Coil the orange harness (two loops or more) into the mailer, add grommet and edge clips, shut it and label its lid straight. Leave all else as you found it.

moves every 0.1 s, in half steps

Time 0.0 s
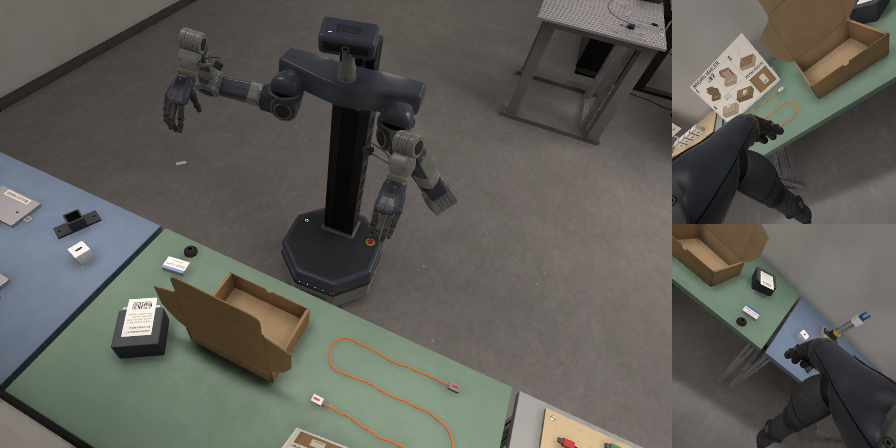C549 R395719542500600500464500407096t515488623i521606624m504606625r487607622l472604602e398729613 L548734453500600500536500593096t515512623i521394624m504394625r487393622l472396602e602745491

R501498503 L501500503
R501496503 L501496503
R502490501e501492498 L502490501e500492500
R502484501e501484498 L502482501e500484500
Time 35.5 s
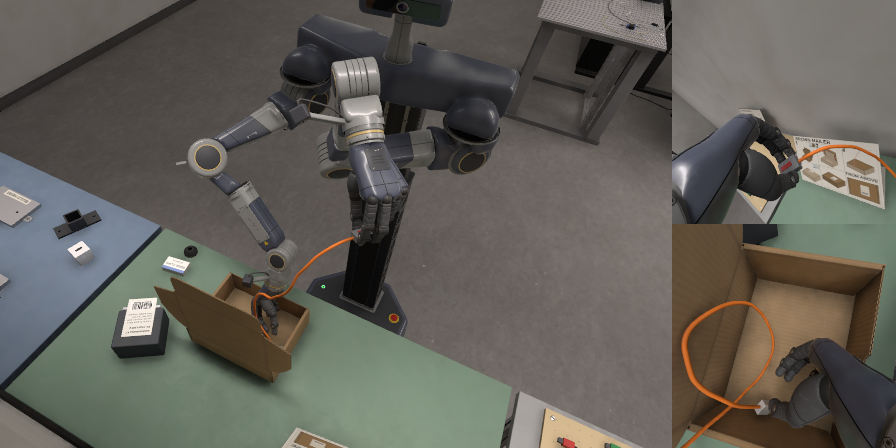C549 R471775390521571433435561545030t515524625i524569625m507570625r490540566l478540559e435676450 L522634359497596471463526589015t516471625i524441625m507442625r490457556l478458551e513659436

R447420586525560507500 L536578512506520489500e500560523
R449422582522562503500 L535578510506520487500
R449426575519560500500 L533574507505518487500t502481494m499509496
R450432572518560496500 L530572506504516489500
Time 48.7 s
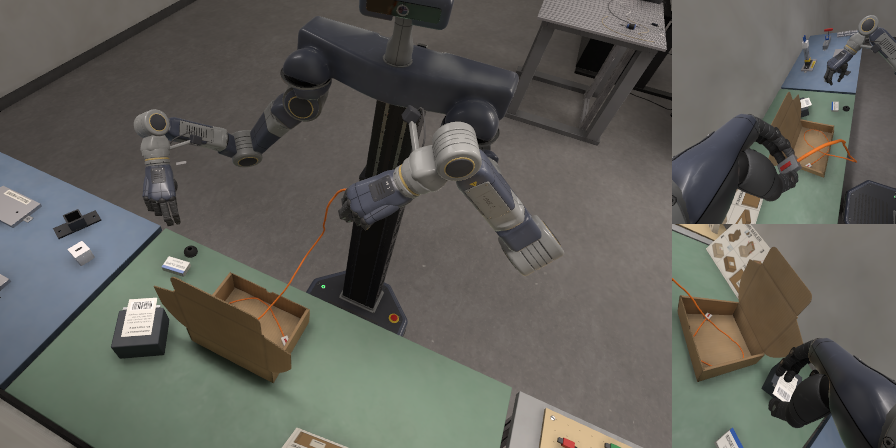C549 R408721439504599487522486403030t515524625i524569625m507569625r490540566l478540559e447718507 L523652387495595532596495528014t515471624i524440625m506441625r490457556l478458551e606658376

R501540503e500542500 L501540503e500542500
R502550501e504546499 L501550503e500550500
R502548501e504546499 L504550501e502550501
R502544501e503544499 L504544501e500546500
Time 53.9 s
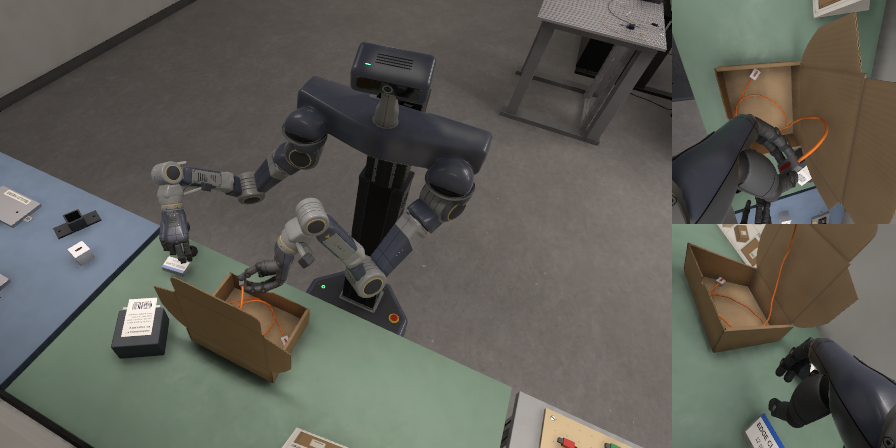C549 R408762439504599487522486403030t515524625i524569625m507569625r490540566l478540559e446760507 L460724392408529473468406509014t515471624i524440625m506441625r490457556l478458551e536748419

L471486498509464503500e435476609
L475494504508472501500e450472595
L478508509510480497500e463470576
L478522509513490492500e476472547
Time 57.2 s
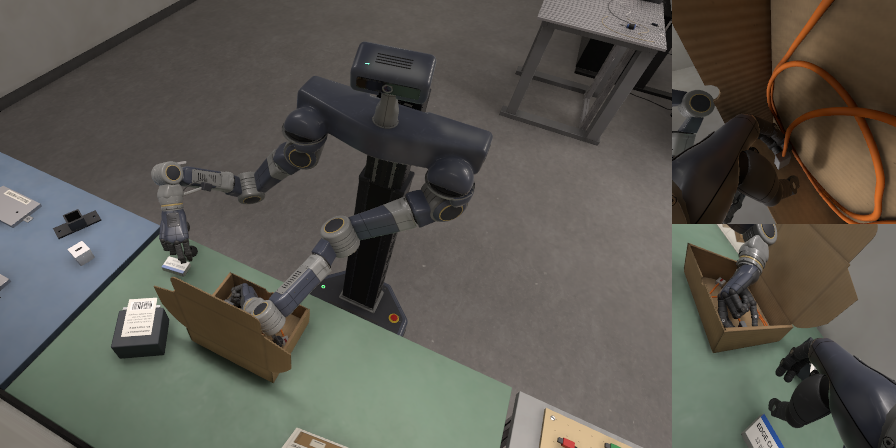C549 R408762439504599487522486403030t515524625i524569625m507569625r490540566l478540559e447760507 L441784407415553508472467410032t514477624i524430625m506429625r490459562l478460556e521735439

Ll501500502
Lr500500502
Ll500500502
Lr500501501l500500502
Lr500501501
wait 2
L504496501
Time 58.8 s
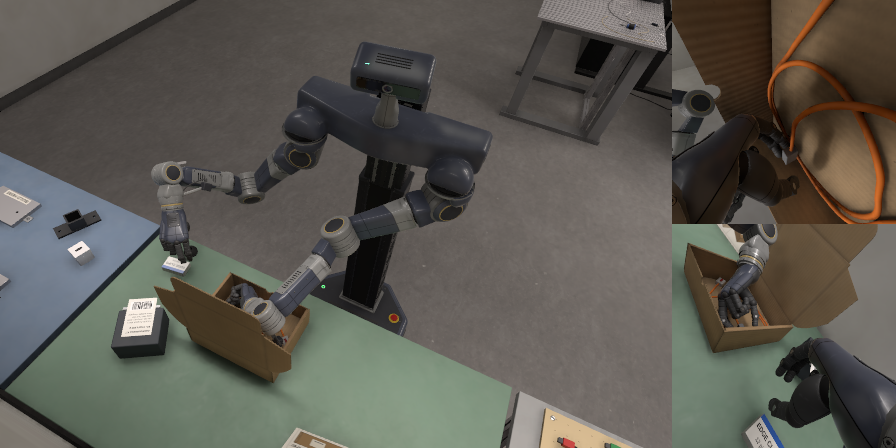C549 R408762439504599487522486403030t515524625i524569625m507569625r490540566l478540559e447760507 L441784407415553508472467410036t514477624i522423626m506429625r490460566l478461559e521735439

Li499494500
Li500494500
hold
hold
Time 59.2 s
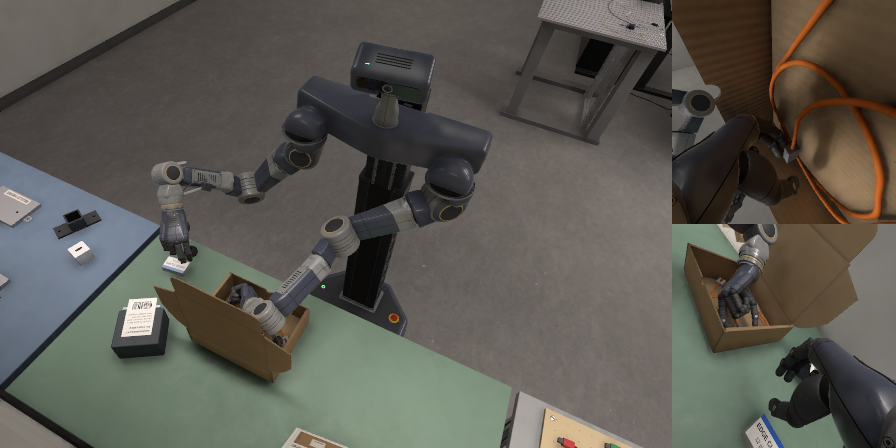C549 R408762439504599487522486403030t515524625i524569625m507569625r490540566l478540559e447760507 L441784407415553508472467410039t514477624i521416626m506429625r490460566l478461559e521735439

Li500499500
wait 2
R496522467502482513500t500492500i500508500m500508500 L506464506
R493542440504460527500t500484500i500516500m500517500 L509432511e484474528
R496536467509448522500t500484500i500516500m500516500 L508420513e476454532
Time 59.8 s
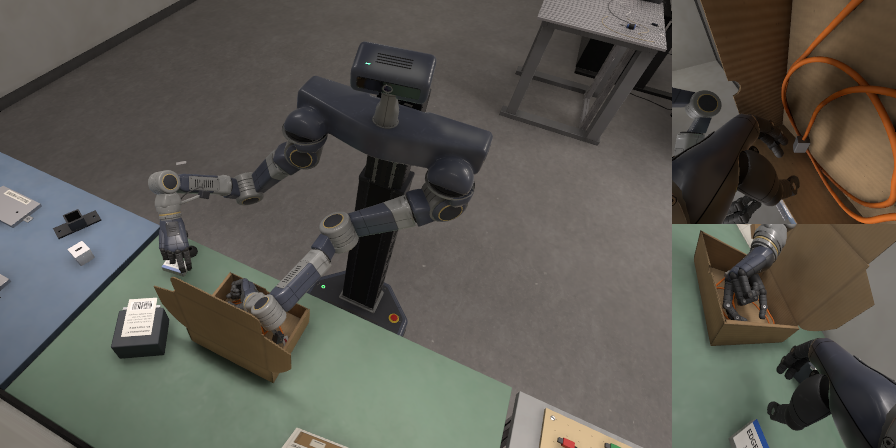C549 R407767432496599488537490407046t515517625i524577625m507578626r490540566l478540559e444759504 L442777408415552507472467410039t514477624i521416626m506429625r490460566l479461559e519732442

R501518511514444509500 L507420511497500503500e476446532
R506500538516442497500e452448505 L508414501480506516500e482448540
R509490548516446491500e448436516 L508412488460512531500e491468544
R505488534511468493500e466454512 L508424477450514540500e500494536
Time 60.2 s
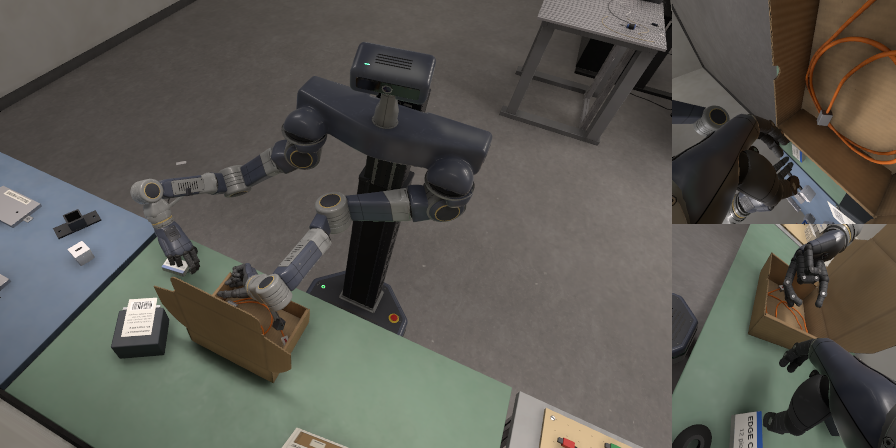C549 R407769438499600498572500431065t515507625i524587625m507587625r490540566l478540559e434748505 L443758407410543504473450417039t514477624i521416626m506429625r490460566l479461559e515722451

R504494512503490497500e489484502 L507440468448516539500
L517448462445516524500
L529450457439516506500
L538450458434514496500
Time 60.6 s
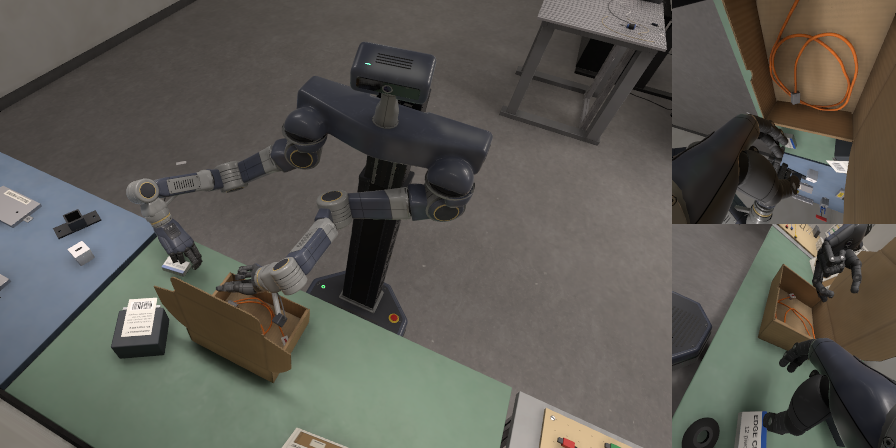C549 R407768440500600499575499434065t515507625i524587625m507587625r490540566l478540559e433746505 L446745399404527502476417450039t514477624i521416626m506429625r490460566l479461559e516725455

L541450459433510492500
L543446460435504492500
L547444461435500492500
L552440461434498490500
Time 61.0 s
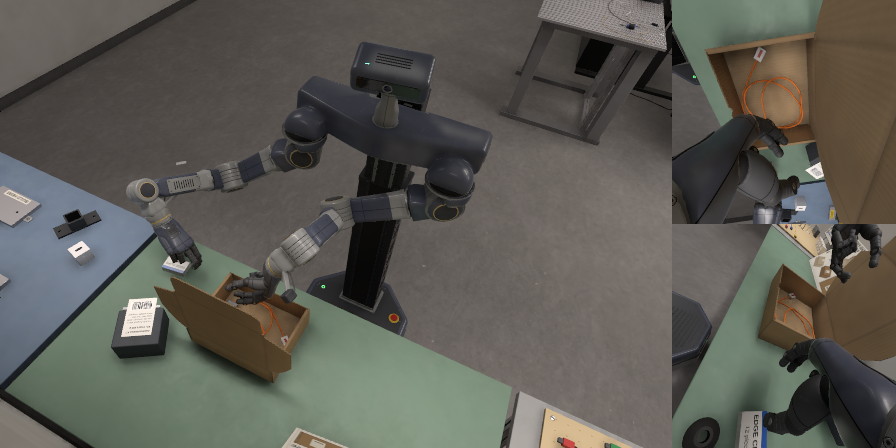C549 R407768440500600499575499434065t515507625i524587625m507587625r490540566l478540559e433746505 L455734389405531491469405498039t514477624i521416626m506429625r490460566l479461559e519731456

L556438460434496488500
L563432458435494486500
L570428456436496484500
L575432454436500482500
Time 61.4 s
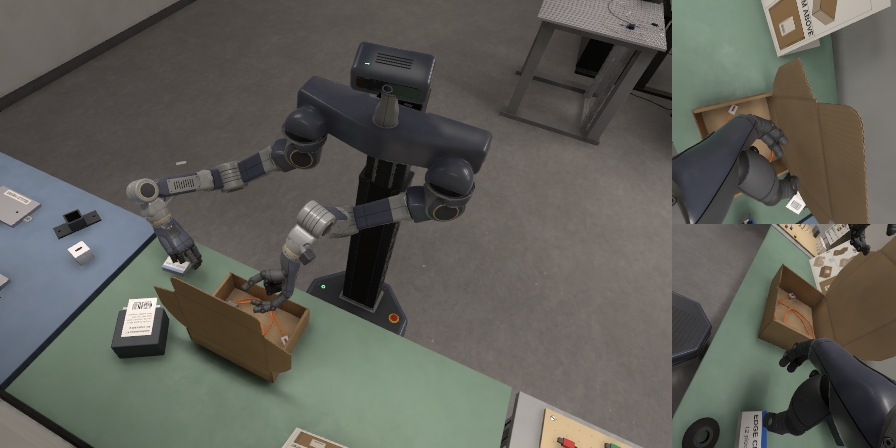C549 R407768440500600499575499434065t515507625i524587625m507587625r490540566l478540559e433746505 L469719379409533473458419542039t514477624i521416626m506429625r490460566l479461559e522738454

L577444448436504482500
L575470441438510485500
L571492435437516487500
L564508425437522487500
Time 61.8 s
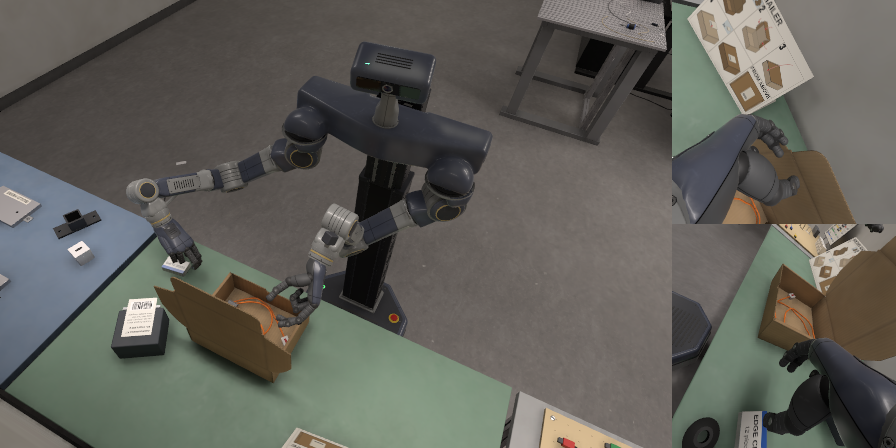C549 R407768440500600499575499434065t515507625i524587625m507587625r490540566l478540559e433746505 L484712366411529465455454577039t514477624i521416626m506429625r490460566l479461559e531751446

L563518414442526484500
L568526407451530477500
L574530409460536469500
L579534413474542464500
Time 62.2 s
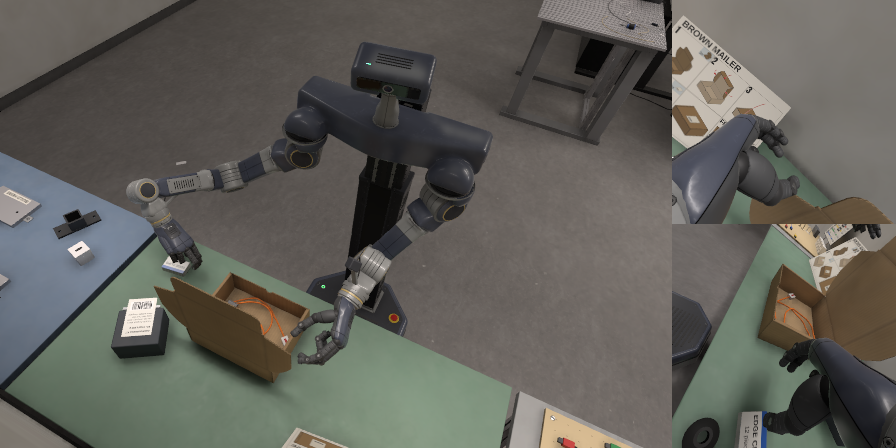C549 R407768440500600499575499434065t515507625i524587625m507587625r490540566l478540559e433746505 L498717347409533475472495596039t514477624i521416626m506429625r490460566l479461559e545762433

L580536420487546458500
L580536428498546455500
L574534439506544458500
L548520466505528472500
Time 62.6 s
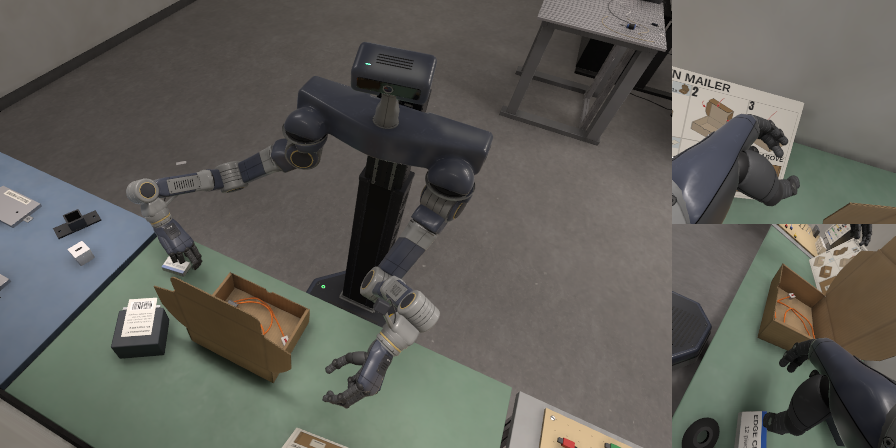C549 R407768440500600499575499434065t515507625i524587625m507587625r490540566l478540559e433746505 L515726332421561504506501600039t514477624i521416626m506429625r490460566l479461559e551754408

L520506490
hold
hold
hold
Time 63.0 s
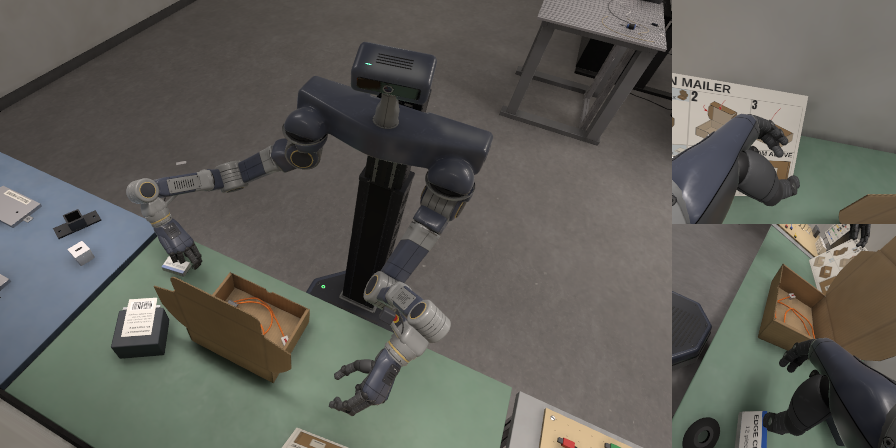C549 R407768440500600499575499434065t515507625i524587625m507587625r490540566l478540559e433746505 L518727331424564508510500600039t514477624i521416626m506429625r490460566l479461559e552752405

hold
hold
L502500501
R504500501
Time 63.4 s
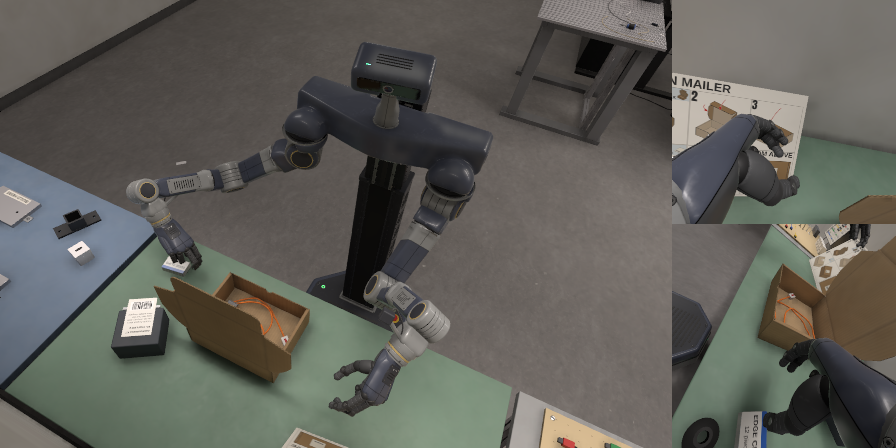C549 R407768440500600499575499434065t515507625i524587625m507587625r490540566l478540559e433746505 L517728331424564507510500600039t514477624i521416626m506429625r490460566l479461559e552752405

hold
R502498501
hold
B497497500
B489488500
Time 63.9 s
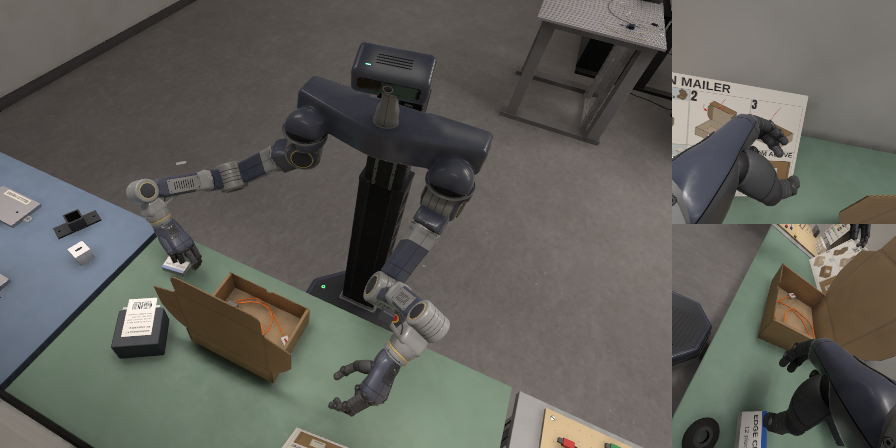C549 R407768440500600500575500434065t515507625i524587625m507587625r490540566l478540559e433746506 L517728331424564508510500600039t514477624i521416626m506429625r490460566l479461559e552752406

B478477500
B470469500
B468467500
B473472500
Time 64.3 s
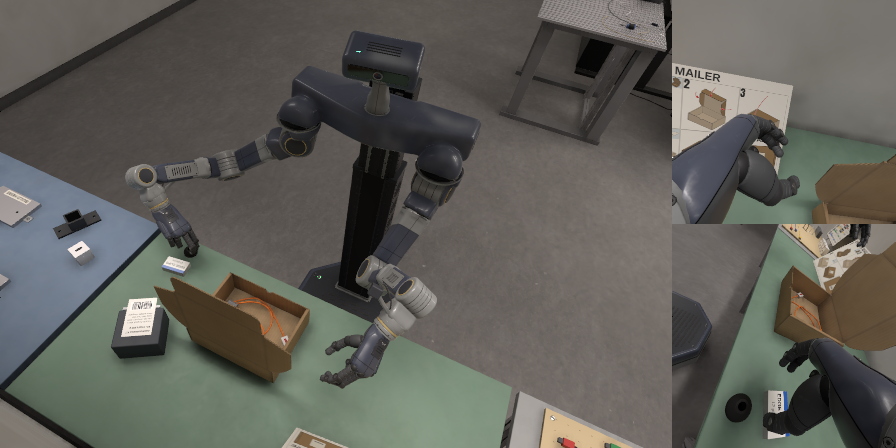C549 R401768456500600499575499434065t515507625i524587625m507587625r490540566l478540559e427746522 L511727348424564507510500600039t514477624i521416626m506429625r490460566l479461559e546752422

B483483500
hold
hold
R507498492
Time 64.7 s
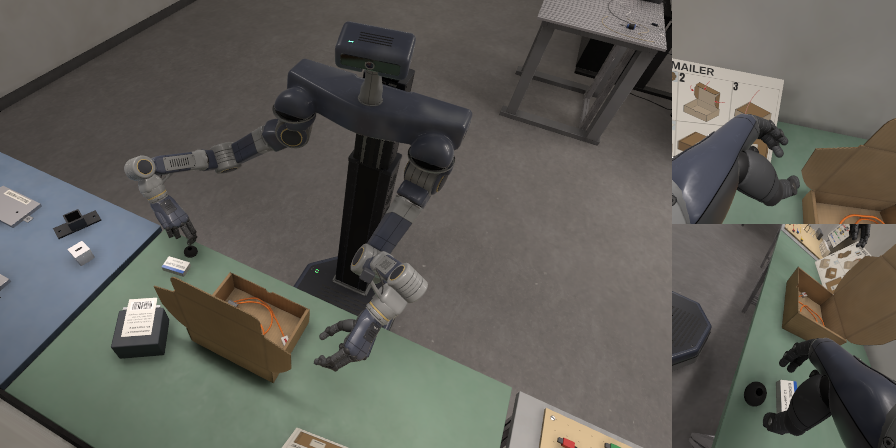C549 R400768461500600499575499434065t515507625i524587625m507587625r490540566l478540559e425746527 L510728352424564507509500600039t514477624i521416626m506429625r490460566l479461559e544752427

hold
hold
hold
hold
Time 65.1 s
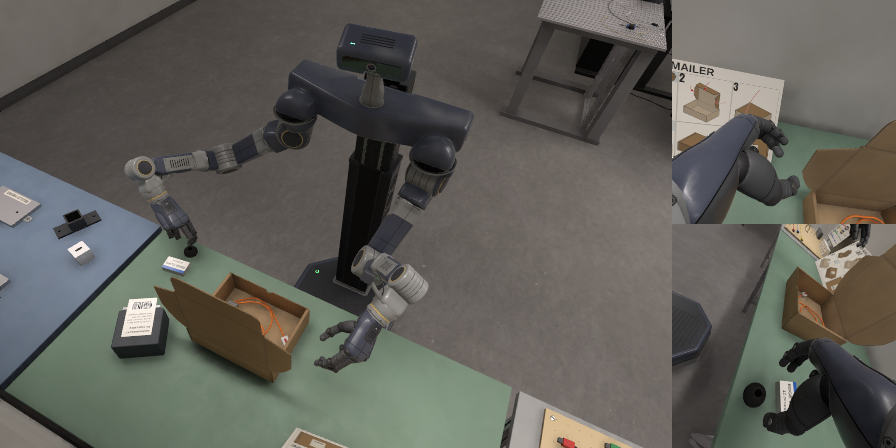C549 R399768462500600499575499434065t515507625i524587625m507587625r490540566l478540559e425746527 L509727353424564507510500600039t514477624i521416626m506429625r490460566l479461559e544752427

hold
hold
hold
R506524502t500501500i500499500m500499500e502500511 Lt501497500i503505500m500502500
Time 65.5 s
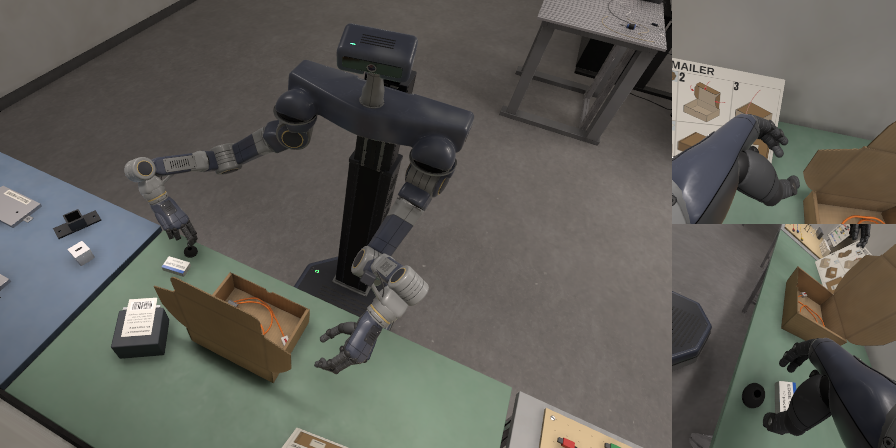C549 R400768461500600500575499434065t515507625i524587625m507587625r490540566l478540559e425746527 L509728352424564507510500600039t514477624i521416626m506429625r490460566l479461559e544752427

R508550501t501506500i500497500m500497500r500500499l500500499e507506515 Li503511500
R509558499t500502500i500498500m500498500r500499500l500499500e513514506 Li502511500
R510554497t500505500i500497500m500497500r500500499 Lt500501500i500504500
R507546498t500499500i499500500m499500500r500500501 Lt500495499m500503499
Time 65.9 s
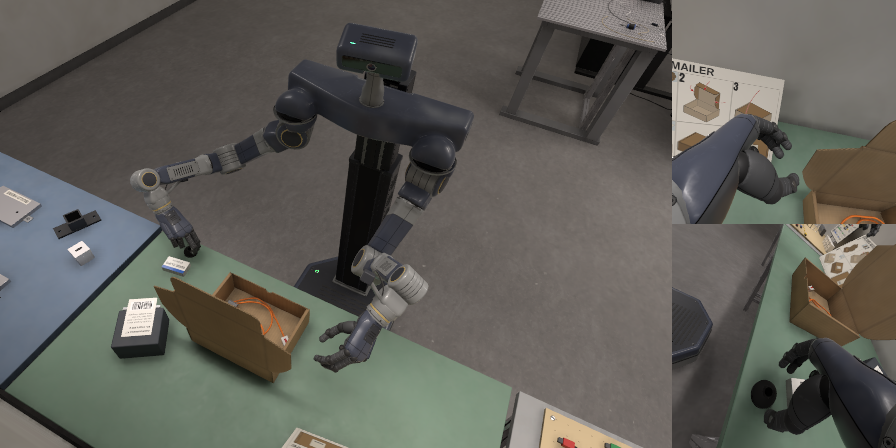C549 R401780461500600500575499434059t515510625i524584625m507584625r490540566l478539559e428749529 L509728352424564507510500600030t515475624i524427626m506431625r490460566l479461559e544752427

R504538499501498503500i500501500m500501500 Lt500500501i500504500m500501500
R504534501i500501500m500501500 Lt500498500i500504500m500502500
R504532501500500500500 Lt501492498i499507499m500504499r500500498l500500498
R501518503 Lt500501500i500502500m500499500r500500501l501500500
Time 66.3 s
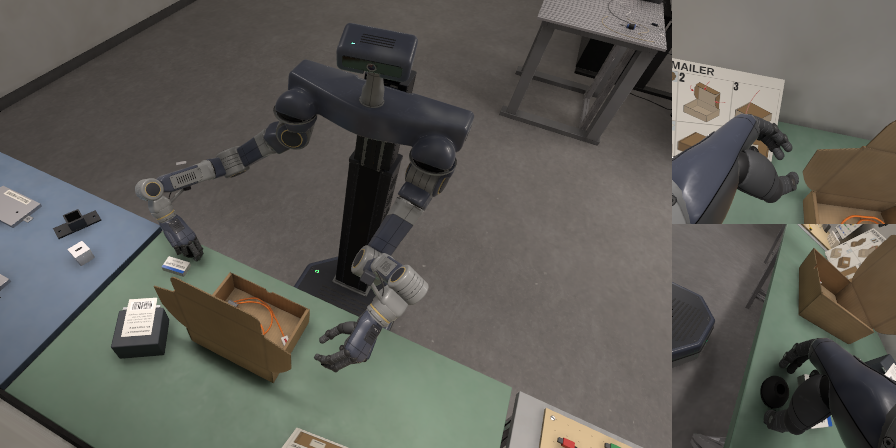C549 R401789461500600500575500434060t515509625i523585625m506585625r490540566l478539559e430752529 L509728352424564507510500600023t515471624i524431625m506434625r490460565l478461559e544752427

R502504501 Li500501500r500500501
Ll500500501
hold
Lt500501500
Rt500499499
Rm500501500 L501498503
hold
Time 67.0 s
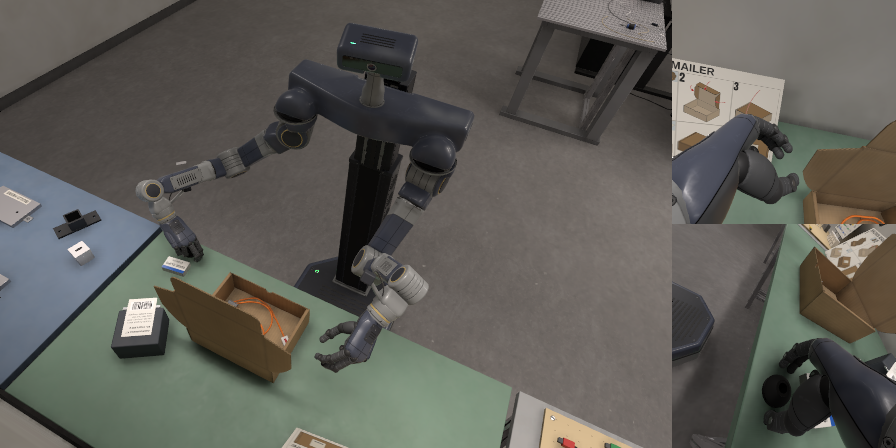C549 R401789460500600500575500434061t515509624i523585625m507585625r490540566l478539559e430752529 L509728352424564507510500600027t515474624i524432625m506432625r490460566l478461559e544752427

hold
Rt500500501
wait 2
Rt500505500i500495500m500495500
Rt500504500
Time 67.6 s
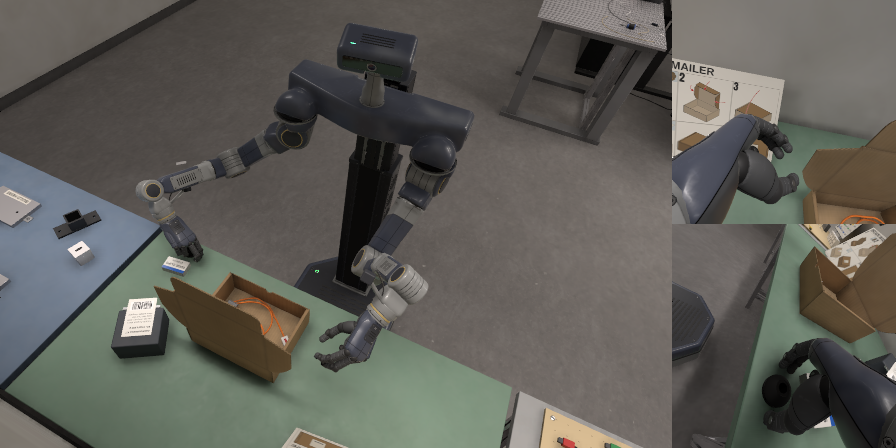C549 R401789460500600500575500434058t515510625i524583625m507583625r490540566l478539559e430752529 L509728352424564507510500600027t515474624i524432625m506432625r490460566l478461559e544752427

Ri500495500
Rt500504500i500495500m500495500
Ri500495500m500495500
Rt500504500i500495500m500495500
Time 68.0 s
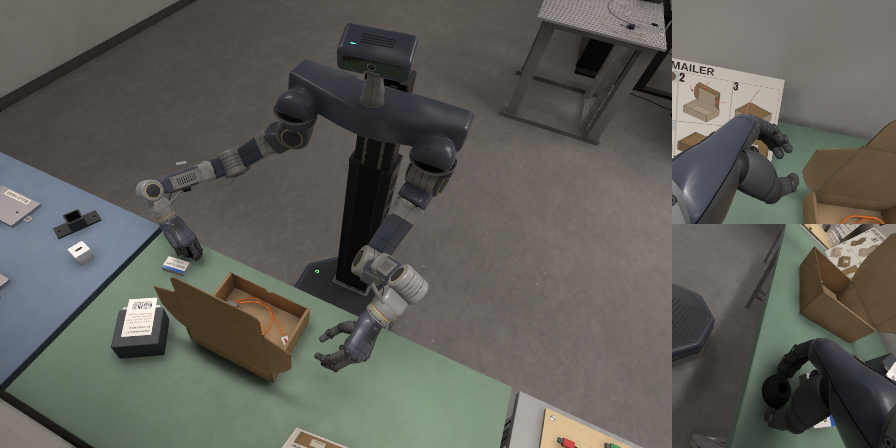C549 R401789460500600500575500434050t515512625i524578625m506576625r490540566l478539559e430752529 L509728352424564507510500600027t515474624i524432625m506432625r490460566l478461559e544752427

Rt500505500i500495500m500496500
Ri500495500m500496500
Rt500505500i500495500m500496500
Rt500505500i500495500m500496500
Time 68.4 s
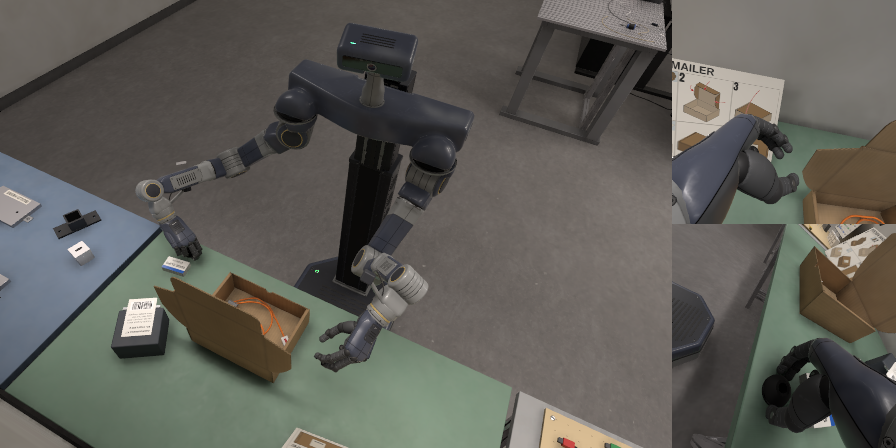C549 R401789460500600500575500434041t515516625i524573625m506571625r490540566l478539559e430752529 L509728353424564507510500600027t515474624i524432625m506432625r490460566l478461559e544752427

Rt500505500i500495500m500496501
Rt500506500i500495500m500496501
Rt500502500i500499500m500499500
Rt500507499i499498499m500498499r500500499
Rt501512498i499496499m500496498r500500497l501501498
Rt501515497i499494499m500494498l501501497
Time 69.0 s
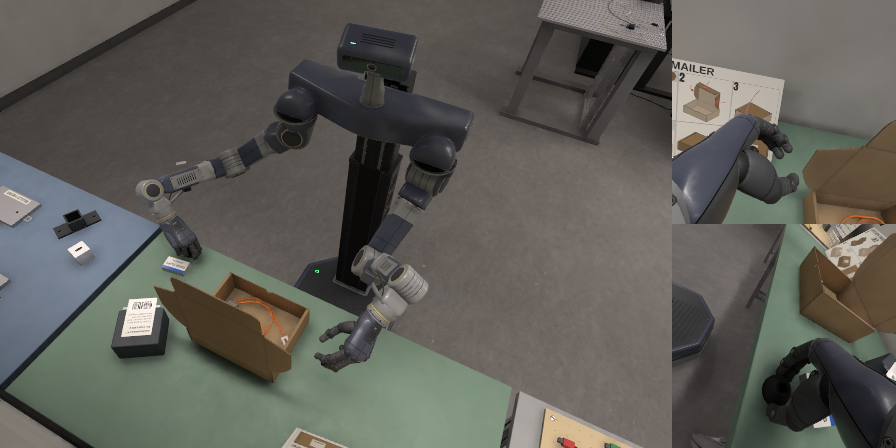C549 R401789461500600500575500434037t515518625i523570625m506569625r490540565l479539559e430752529 L509728353424564507510500600027t515474624i524432625m506432625r490460566l478461559e544752427

Rr500500497
Rt501514498i499492499m499493498r500500497l501500498
Rr500500497l501500498
Rr500500497l500500498
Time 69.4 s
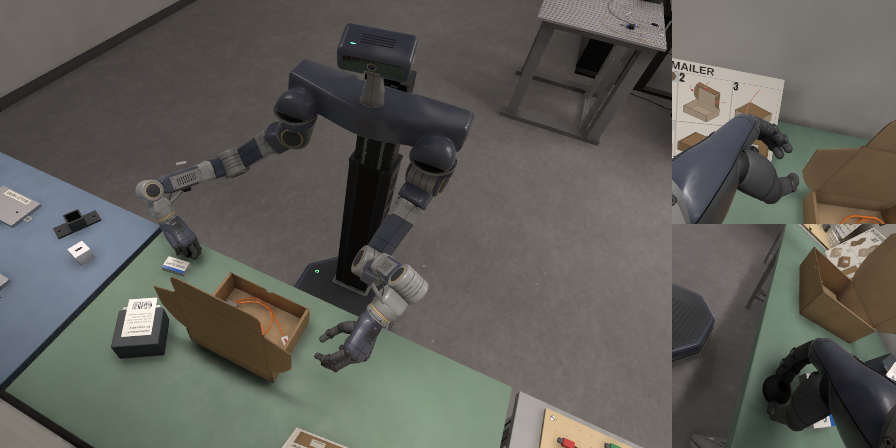C549 R401789460500600500575500434034t515520624i523569626m506568625r490540561l479540556e430752529 L509728352424564507510500600027t515474624i524432625m506432625r490460566l478461559e544752427

L501500503
R504478501500504500500i500493498r500500497l500500498
R506434500500510500500
R507400498499516502500t500509499i500495499m500496499r500501498l500501498e482478509
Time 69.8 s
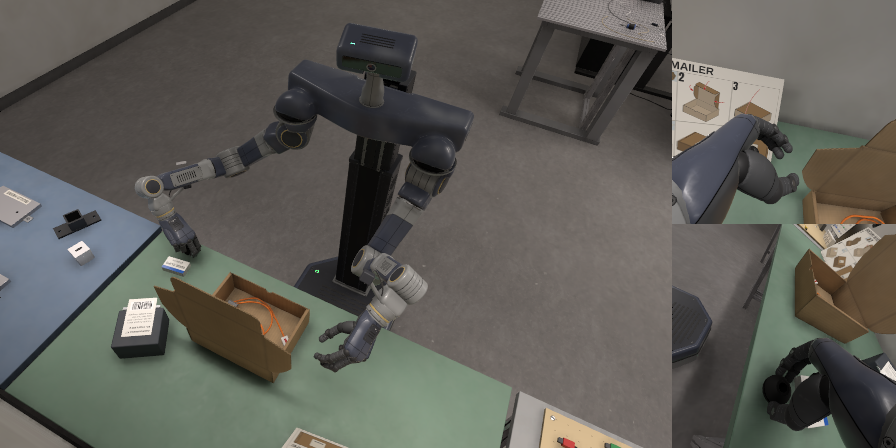C549 R401783460500600500573500431033t515520625i524569625m506567625r491540558l479540553e430751529 L509728353424564507510500600027t515474624i524432625m506432625r490460566l478461559e544752428

R510392497499518502500t500509498e471462516
R515398493500518500500r499501499l500501499e470456515
R522412484501518498500t501510498m500495498r499501499l500501499e475466504
R534434467501518498500t501512498i499494499m500494498e485482488
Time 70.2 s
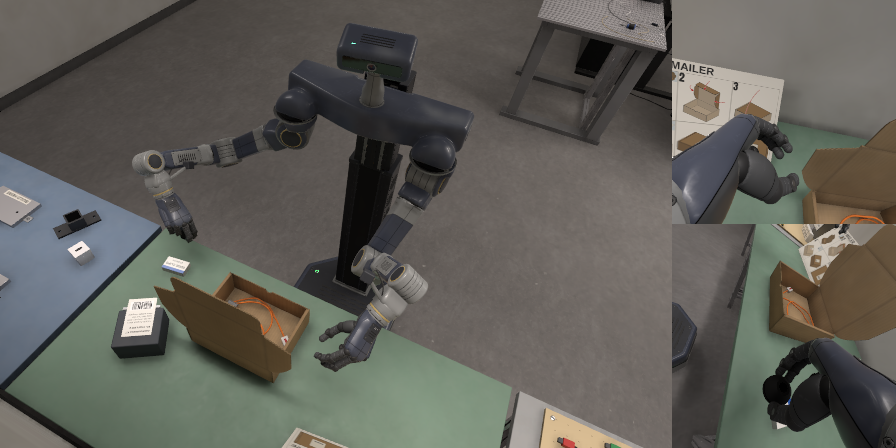C549 R404761458500600500563500422033t515520624i524569626m506568625r490541557l478541552e424744532 L509728353424564507510500600027t515474624i524432625m506432625r490460566l478461559e544752427

R550456447500520500500t501513498r500501499l500501499e491496478
R562476430500522500500t501509499i499495499m500496499r500501499e498506470
R572490421500524500500r500502499e500510462
R575496416498526499500e500510456
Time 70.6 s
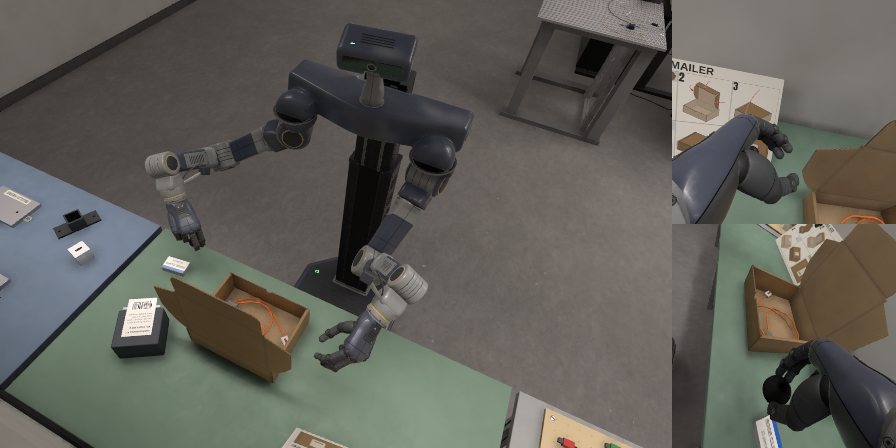C549 R417755444500600501549501413033t515520625i524569626m506568625r490543556l478542551e423744526 L509728353424564507510500600027t515474624i524432625m506432625r490460566l478461559e544752427

R577498417498526499500t501510498
R577500417500524500500t501511498m500495498e504512438
R578500415500524500500t501513498i500494499m500494498
R576498414497524501500i499493498
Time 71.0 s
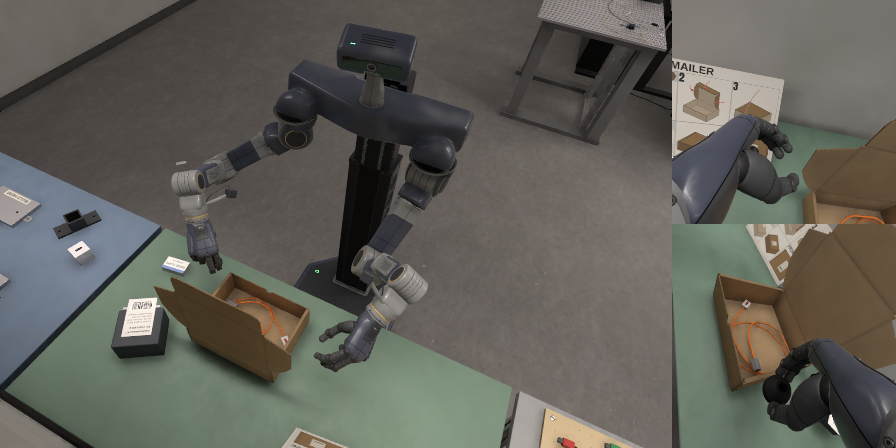C549 R433755425500600501532501405033t515520624i524569626m506568625r490543556l478542551e423746513 L509728353424564507510500600027t515474624i524432625m506432625r490460566l478461559e544752428

R575498416497524501500
R575498416498526499500
R575498416500526500500
R575500416499524502500e516476410
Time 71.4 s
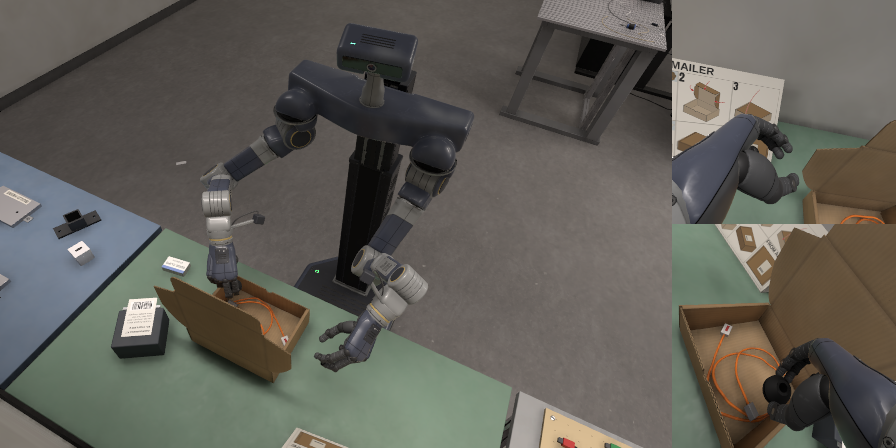C549 R450755406500600501513501401033t515520625i523568625m506567625r490543556l478542551e425743495 L509728353424564507510500600027t515474624i524432625m506432625r490460566l478461559e544752428

R575500416497524501500e522474410
R572506421498524499500e530478417
R562518430500520500500
R544518452499514502500
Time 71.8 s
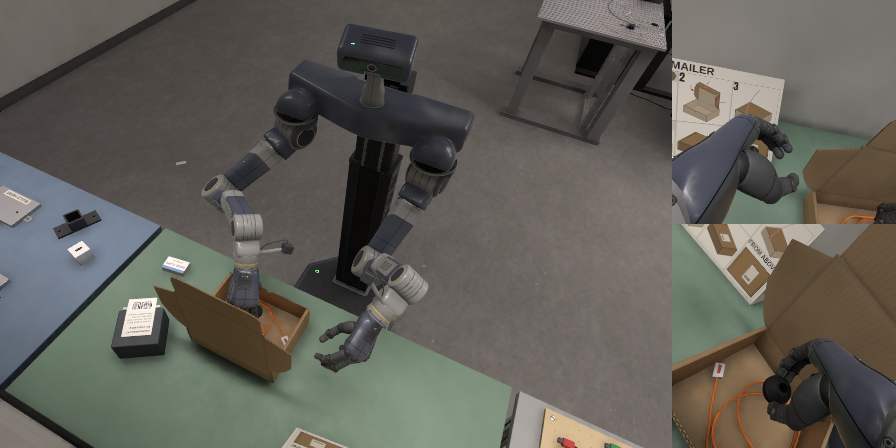C549 R465757388500600501497501400033t515520625i523568625m506567625r490543556l478542551e432738477 L509728352424564507510500600027t515474624i524432625m506432625r490460566l478461559e544752428

R519510481
R503502499498502499500t500511498i500495499m500495498
Rt500509498i500496499m500496498
hold
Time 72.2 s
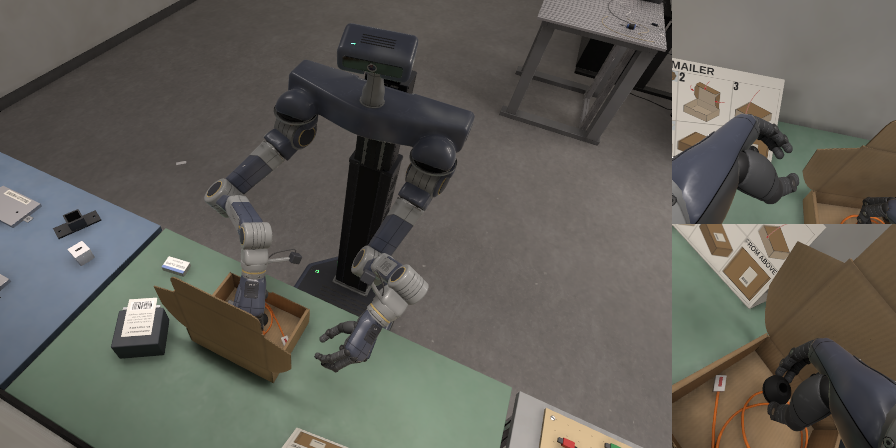C549 R468758385500600500493500400033t514520624i524568625m507567625r490543556l478542551e434738474 L509728353424564507510500600027t515474624i524432625m506432625r490460566l478461559e544752428

hold
R499500502t501509499m499496499
R497500503
R498498506
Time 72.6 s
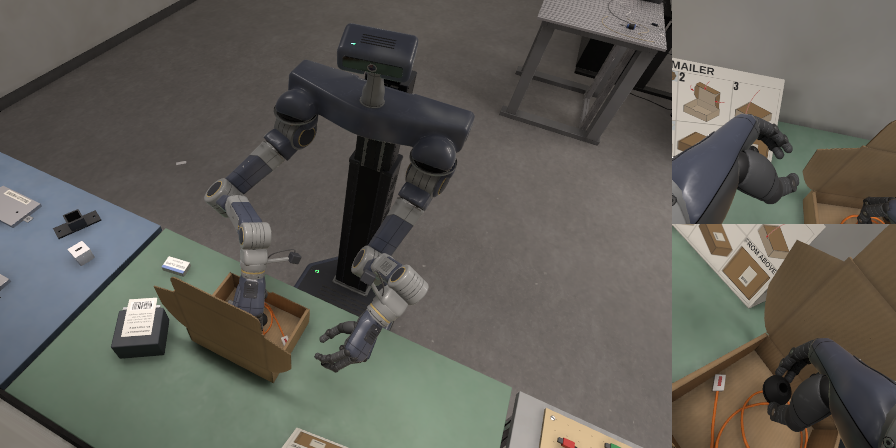C549 R467759385500600500493500400033t514520624i524568625m506568625r490543556l478542551e433739475 L509728352424564507510500600027t515474624i524432625m506432625r490460566l478461559e544752428

hold
hold
hold
R513526486500504500500
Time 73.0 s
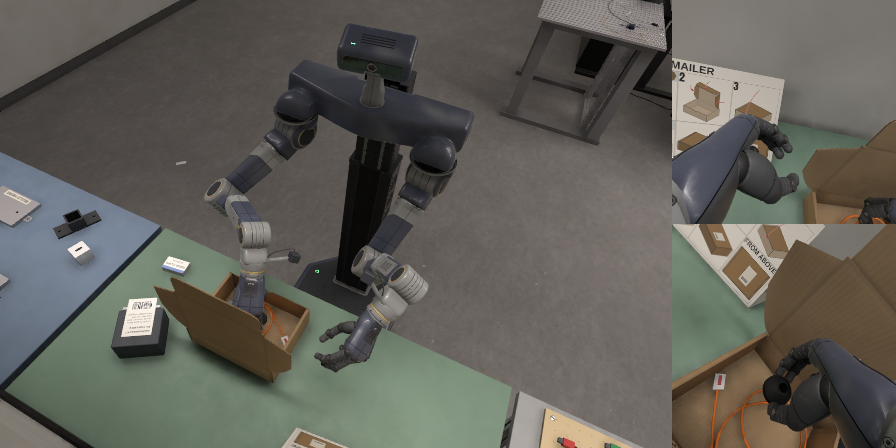C549 R467759385500600500493500400034t514520625i524569625m506568625r490543556l478542551e433739475 L509728353424564507510500600027t515474624i524432625m506432625r490460566l478461559e544752428

R527556471500506500500
R526578473500504500500t501510498
R518584483t502512498i499495499m500495499e520528503
R511582491t502513498i499494499e514526507
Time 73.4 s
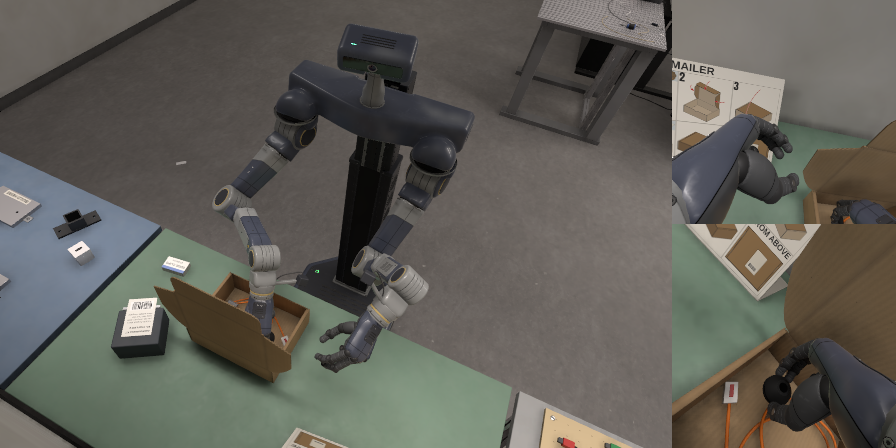C549 R472776380500600501490501400033t515520624i524569625m506568625r490543556l478542551e439744473 L509728352424564507510500600027t515474624i524432625m506432625r490460566l478461559e544752428

R506570496m500494498
R503556499t501511498
R502542501t500509498i499495498m500495498
R501520503i499495499
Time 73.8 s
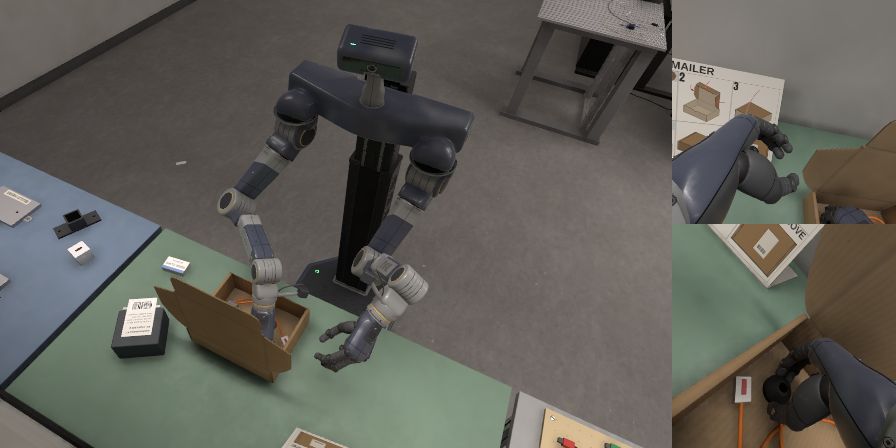C549 R473788379500600500490500400033t515520624i523569625m506567625r490543556l478542551e441749476 L509728353424564507510500600027t515474624i524432625m506432625r490460566l478461559e544752427

R501504503m500496499
Ri500496499
hold
Rt500507499i500497499m500497499
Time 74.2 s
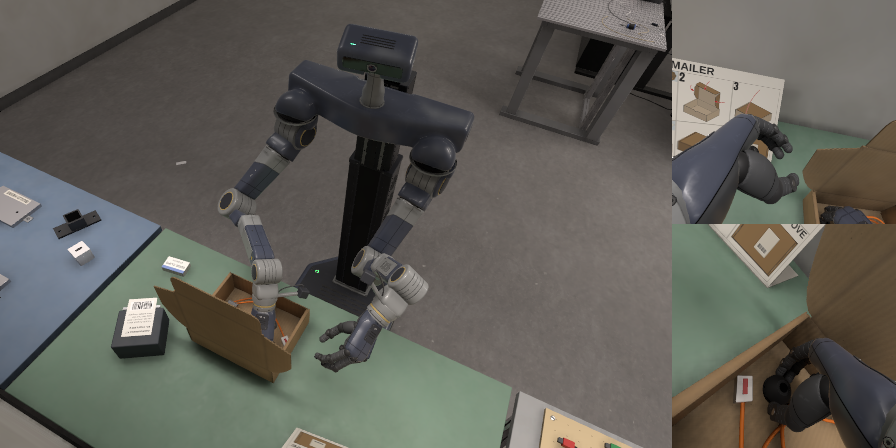C549 R473788379500600500490500400033t515520624i524569625m506568625r490543556l478542551e441749476 L509728353424564507510500600027t515474624i524432625m506432625r490460566l478461559e544752427

Rt500502500i500499500m500499500
Rt500499500i499501500m500501500
Rt500498500i499502500m500502500
Rt500497500i500503500m500503500
